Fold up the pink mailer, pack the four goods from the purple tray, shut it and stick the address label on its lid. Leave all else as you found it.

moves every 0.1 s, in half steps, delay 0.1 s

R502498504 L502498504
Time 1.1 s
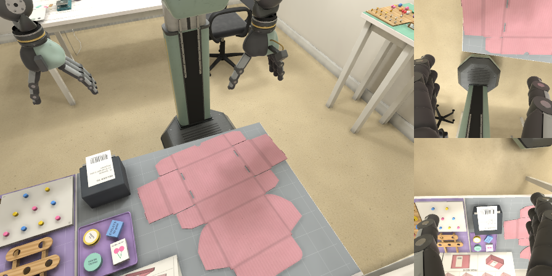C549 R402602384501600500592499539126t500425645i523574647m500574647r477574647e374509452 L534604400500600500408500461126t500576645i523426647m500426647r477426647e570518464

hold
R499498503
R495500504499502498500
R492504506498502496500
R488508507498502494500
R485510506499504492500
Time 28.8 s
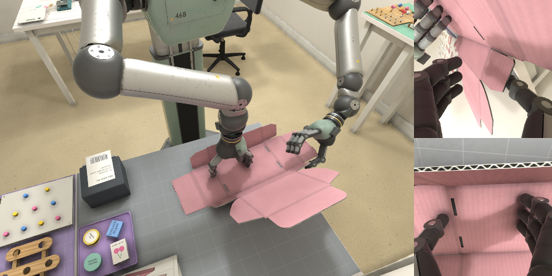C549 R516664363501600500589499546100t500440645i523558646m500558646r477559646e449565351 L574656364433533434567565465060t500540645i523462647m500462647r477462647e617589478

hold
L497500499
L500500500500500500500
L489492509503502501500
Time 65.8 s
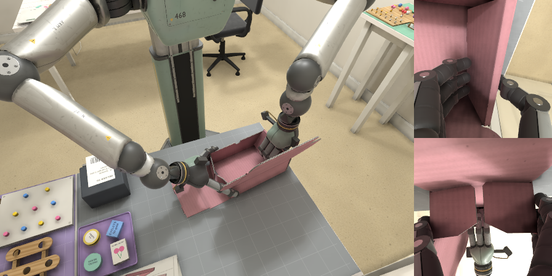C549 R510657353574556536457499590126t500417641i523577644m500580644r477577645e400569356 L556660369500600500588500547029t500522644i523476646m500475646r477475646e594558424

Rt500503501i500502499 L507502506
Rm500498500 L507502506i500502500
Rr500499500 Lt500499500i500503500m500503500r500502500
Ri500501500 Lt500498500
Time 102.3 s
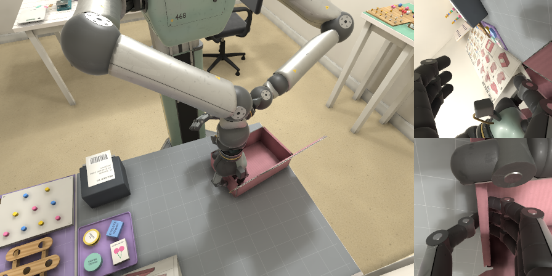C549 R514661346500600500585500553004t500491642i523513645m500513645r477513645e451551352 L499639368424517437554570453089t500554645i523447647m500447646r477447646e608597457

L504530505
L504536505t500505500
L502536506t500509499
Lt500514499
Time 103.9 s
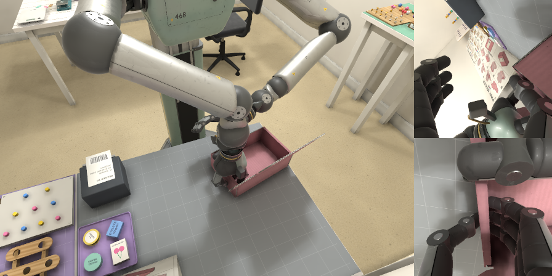C549 R514661346500600500585500553004t500492642i523514646m500514646r477513646e451551352 L499640369424516437555568451087t500552645i523447647m500447646r477447646e608597457

L522458510t500528492
R494498502499500503500t500515492i500484494r500490496 L543458523t500517494
L568468543t500496501
R487498505498502501500 L585476551t500480505
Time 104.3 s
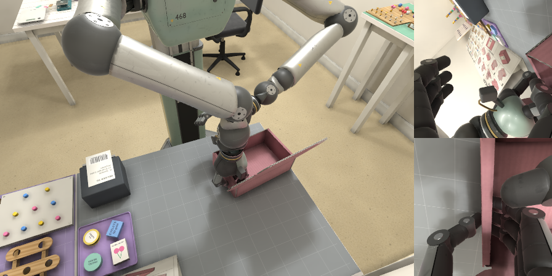C549 R514661346499600500585501553004t500492642i523515646m500514646r477512646e451551352 L508632373424517437555570453114t500579639i523447647m500447646r477447646e615589466

R471498508500508500500 L587482550499502498500t500477506e536448580
R457498512500510500500 L582486539497506493500t500484504i500504500m500504500r500504500
R451498512500512500500e460494493 L569496523495512483500t500488502i500505500m500505500r500505500
R461500510500510500500t500508497i500493498m500494498r500494498e470494495 L559504510492518475500t500489501
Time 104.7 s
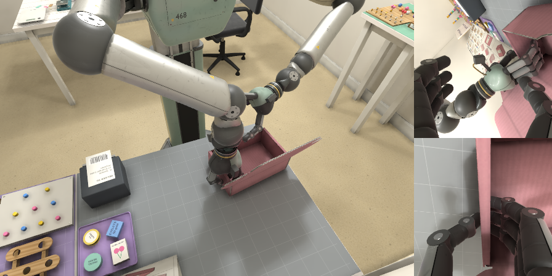C549 R508660348499600500588501548004t500492642i523515646m500514646r477513646e444550350 L525629381423519439556567451093t500559644i523448646m500448646r477449646e621579481

R482500503t500501500i500501500m500500501r500499500 L556506504491522473500t500493501i500503500m500503500r500503500
Rt500499500m500501500r500501500 L559506505490522472500t500501500m500501500r500501500
Ri500501500 L558504508490522472500t500500499
Rt500499499m500501499r500501499 L558502508490522472500t500497500
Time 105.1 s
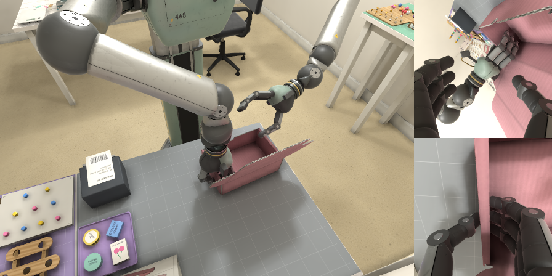C549 R505660349499600500589501545007t500490643i523516646m500515647r477514646e442549350 L537631383420531449559551437084t500554645i523452646m500452646r477452646e623571483

Ri500501499 L555500507490522472500t500489500i500505500m500505500r500505500
R497500503t500495500i500505500m500505500r500505500 L555502507490522472500t500497500i500500501m500501500r500500501
R497502508t500486501i500509500m500509500r500509500 L557502506491520469500t500499500i500499500m500499500r500499500
R496504510t500481502i500512501m500512501r500512501 L557502506491520469500m500498500
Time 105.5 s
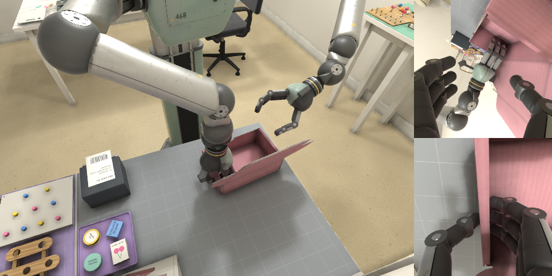C549 R505661349499600500589501545012t500488642i523519646m500518646r477517646e442550350 L550632385420544459557533425076t500548645i523454647m500454646r477454647e623564483

R496506510t500482502i500513500m500513500r500513500 L557502506490522472500t500501500e501466482
R498506510t500484501i500512500m500512500r500512500 L557502506490522472500e500464480
R498504510t500490501i500507500m500508500r500508500 L558502504492522471500e499466477
R497508508i500503500m500504500 L554510488492518477500e498474464
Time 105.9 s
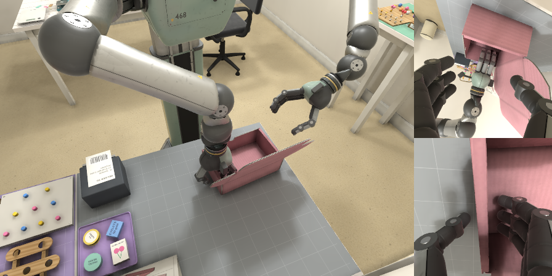C549 R504662352499600500589501545048t500468644i523533647m500533646r477532646e442550350 L565633386427560468548513413079t500550645i523452647m500452646r477452646e623557481

R497516503 L542520460496510486500e493494442
R498520501 L525526441e487508429
R496524502t500499500 L508530438e486514427
R494526501m500501501r500502501 L485522450
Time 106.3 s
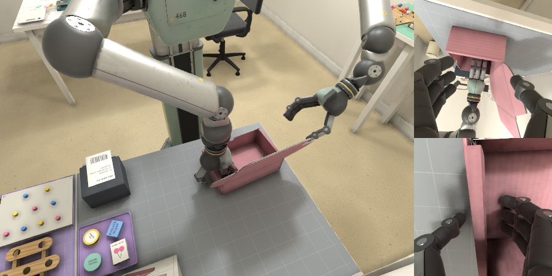C549 R505664352500600500589500545050t500465645i523533646m500533646r477532646e442552350 L572638377429564471545509411079t500550645i523452647m500452646r477452646e621557468

L456512469
Ri500503502m500503502r500504502 L446502497
Ri500504502m500504502r500505502 L455492528
L463486546
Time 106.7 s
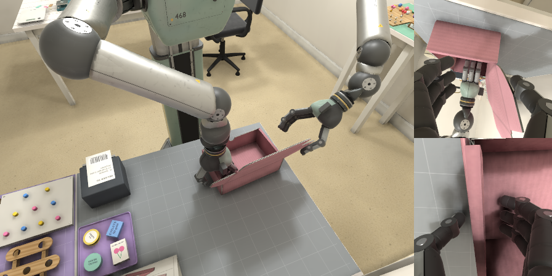C549 R505664352502600501589498545049t500465645i523532645m500532645r477531645e441552350 L563639374429564471545509411080t500550645i523452647m500452646r477452646e621558466

Rr500506502 L464486548
Ri500505503m500505503r500506503 L456484534
Rr500507503 L448482511t500496500
Ri500506503m500506503 L450482484t500495500
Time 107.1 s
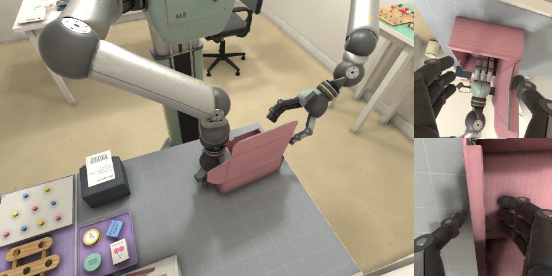C549 R505664352502600501589498545050t500465645i523532646m500532646r477531646e441552350 L556637382429564470545509411083t500553645i523452647m500452646r477452646e622558472

Rr500508502 L454486463e489494455
Ri500506502m500506502r500508502 L459492450t500495500e486494443
Rr500508502 L467500442
Ri500506502m500506502r500509502 L476512443t500497501
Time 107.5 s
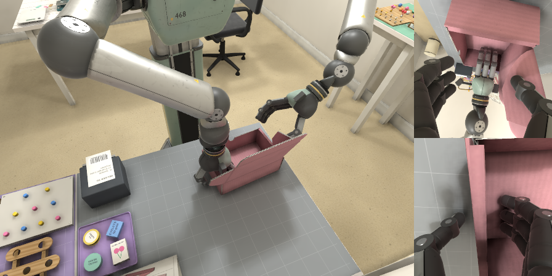C549 R505664352502600501589497545050t500465645i523533647m500533647r477532647e441552350 L546635373429564471545509411078t500548644i523452647m500452646r477452646e619558461

Ri500506502m500506502 L484520446t500499501
Ri500506502m500506502 L489514474t500501501
Rr500509501 L485492515
Ri500506501m500506501 L482476545t500503500
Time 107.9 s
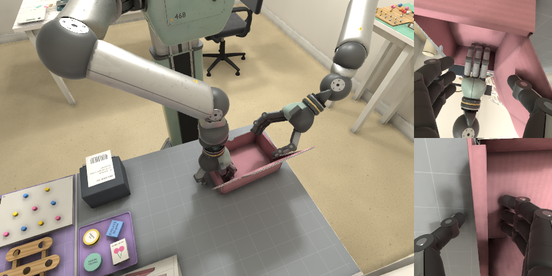C549 R504664352503600501589497545051t500465645i523534647m500534647r477533647e440552350 L543637367429564471545509411076t500546645i523452647m500452646r477452646e617559456

Rr500509501 L480470554t500503500
Ri500506501m500506501r500509501 L483476542t500504500
L491488519
Lt500502499
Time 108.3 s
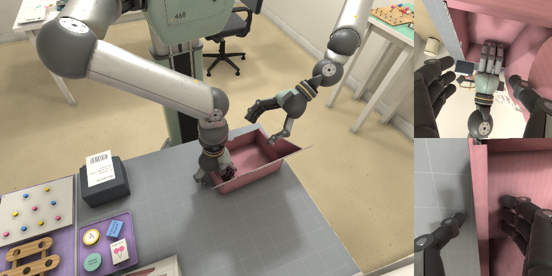C549 R504664352502600501589498545052t500465645i523534646m500534646r477534646e441552350 L539632376429564470545509411079t500549645i523452647m500452646r477452646e620558463

hold
hold
hold
R499488503t500498500i500507501m500507501r500511501 L528492534
